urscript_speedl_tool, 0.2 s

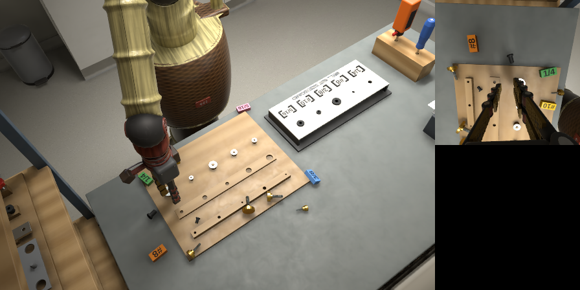R -203 823 437, -2 100 -1, -61 0 80, 30. Base. Camera 891, -8 81 58, 100 9 0

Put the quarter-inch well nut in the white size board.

speedl(in_tool([0.193, 0.027, 0.027, 0.01, 0.00, -0.55]), a=5)
rq_move(198)
set_base([0.000, 0.000, 0.00])
